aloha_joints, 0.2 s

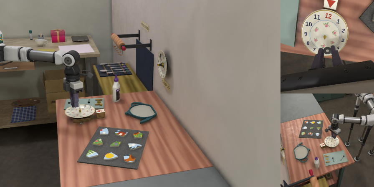R joints -90 82 95 118 99 89 -52, 608 214 92, 0 -1 -100, 40 -92 1, 22. Torso joints 634. Base. Camera 549 -1207 744, 24 89 -39, 97 -26 1
[-1.571, 1.426, 1.658, 2.054, 1.724, 1.559, -0.905, 0.20, 0.634, 0.000, 0.000, 0.000]

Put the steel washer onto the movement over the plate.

[-1.539, 1.426, 1.654, 1.998, 1.723, 1.553, -0.881, 0.19, 0.634, 0.000, 0.000, 0.000]
